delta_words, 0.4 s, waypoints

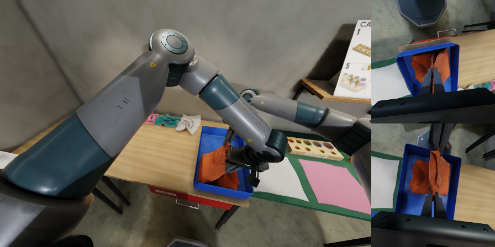R 213 506 422, -23 95 -20, -96 -19 20, 6. L 188 506 280, -13 95 27, -96 -19 20, 5. Base. Camera 676, 0 65 76, 100 0 0

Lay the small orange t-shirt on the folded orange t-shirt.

R right 44 down 68 near 9 tipaway 1 tipleft 6 open 1 L right 44 down 69 near 9 tipaway 1 tipleft 6 close 2 B500500500
